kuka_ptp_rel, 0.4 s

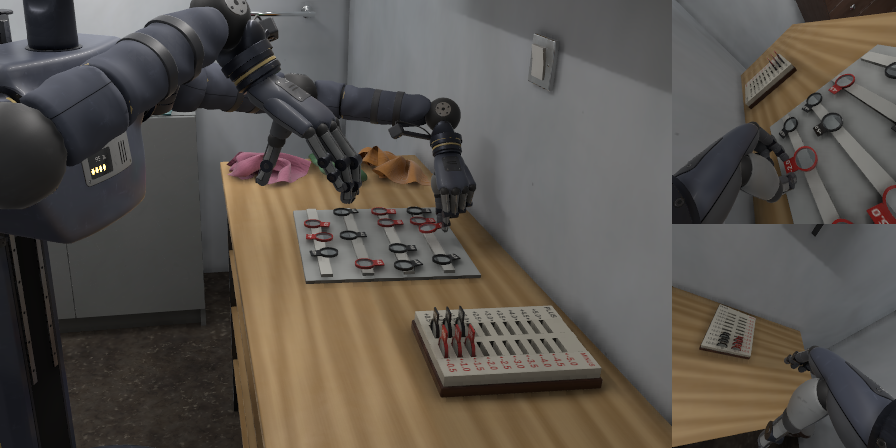R joints 107 40 -76 116 -104 97 -107, 494 -119 314, 0 0 -100, 100 0 0, 96, tips 15 -12 123, 21 106 124, 4 106 125, -13 107 122, -28 104 102. L joints 66 57 -65 54 114 -75 -77, 591 440 53, 2 -2 -100, -43 90 -2, 8, tips 15 -30 124, 15 -63 125, 7 -44 67, -9 -40 59, -21 -40 54. Torso joints 639. Base. Camera 782 -933 627, -27 88 -39, 95 30 3

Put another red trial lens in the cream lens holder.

R: PTP_REL {A1 0.09, A2 -0.06, A3 0.04, A4 -0.09, A5 0.08, A6 0.07, A7 -0.03}
L: PTP_REL {A1 1.87, A2 -0.62, A3 -2.52, A4 17.22, A5 -9.75, A6 13.64, A7 13.87}
L: GRIP(0.0)
L: SET_middle({middle_x 0.1, middle_y -0.1, middle_z -1.4})
L: SET_ring({ring_x -0.9, ring_y -0.7, ring_z -0.7})
L: SET_little({little_x -0.3, little_y -0.9, little_z -0.6})
